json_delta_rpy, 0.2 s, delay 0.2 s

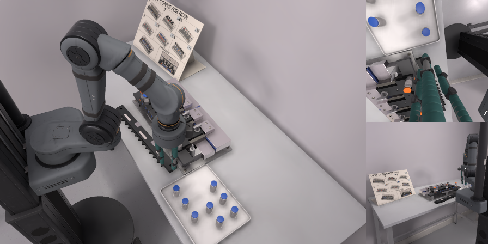R 391 -159 938, 0 1 -100, -79 -61 -1, 36. Base. Camera 209 -660 1746, 27 60 -75, 92 -40 1

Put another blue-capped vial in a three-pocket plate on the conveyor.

{"arm": {"position": {"x": -2.4, "y": -19.1, "z": -16.6}}}
